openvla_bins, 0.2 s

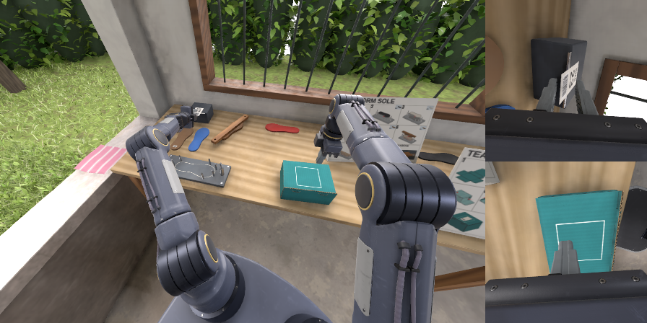R 294 -6 658, 0 67 75, -14 74 -66, 0. L -275 -276 995, 16 -43 89, 7 -90 -44, 28. Base. Head 31 48. Camera 637, 0 -67 -74

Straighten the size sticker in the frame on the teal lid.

128 128 128 128 128 128 1 128 127 128 128 128 128 64 128 128 128 128 128
